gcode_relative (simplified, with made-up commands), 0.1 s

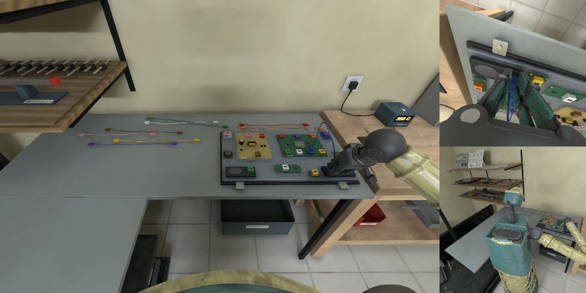R 504 -544 941, 42 -10 -90, 21 98 -1, 15. Base. Head -12 42. Camera 130 -18 1487, 72 -16 -67, -21 -98 0

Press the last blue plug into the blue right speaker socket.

G91 G1 X-0.3 Y-0.8 Z-2.6 A0.0 B0.0 C0.0 S0.0
